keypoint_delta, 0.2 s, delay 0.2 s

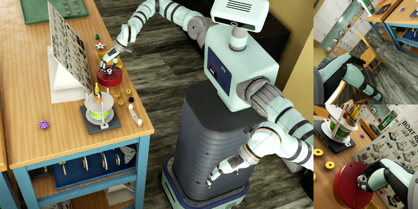R -135 1107 1245, 0 100 0, -90 0 -44, 16, tips 13 25 104, 20 55 105, 5 54 105. L 277 939 585, 0 100 0, 92 0 39, 81, tips 13 10 103, 18 -89 104, 3 -90 105. Base. Camera 1188, 6 73 68, 100 -8 0

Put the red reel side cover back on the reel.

R498438472486499494513499507t501520493i499490497m500490496 L500500500 B500500500
